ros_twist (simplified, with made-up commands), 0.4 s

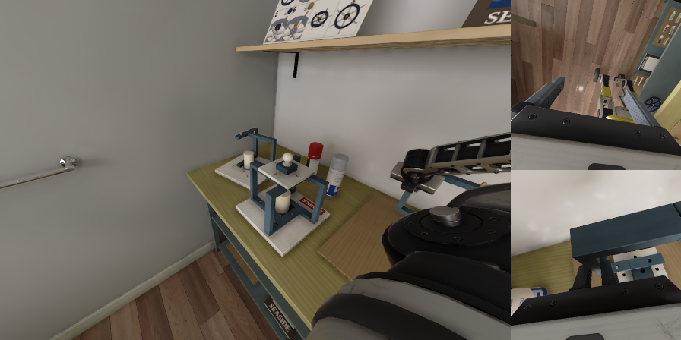R 111 -773 991, -6 -71 -70, -100 8 0, 16. L 305 263 1133, 0 0 -100, 0 -100 0, 110. Base. Head -40 33. Camera 108 -58 1362, 64 -54 -55, -65 -76 0

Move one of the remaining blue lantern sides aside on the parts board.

right_twist: {linear: {x: 0.072, y: 0.203, z: -0.027}, angular: {x: 0.00, y: -0.02, z: 0.07}}
right_gripper: {position: 0.000}
left_twist: {linear: {x: 0.000, y: 0.000, z: 0.000}, angular: {x: 0.00, y: 0.00, z: 0.00}}
left_gripper: {position: 0.110}
cmd_vel: {linear: {x: 0.000, y: 0.000}, angular: {z: 0.000}}
head: {pan: 0.00, tilt: 0.00}
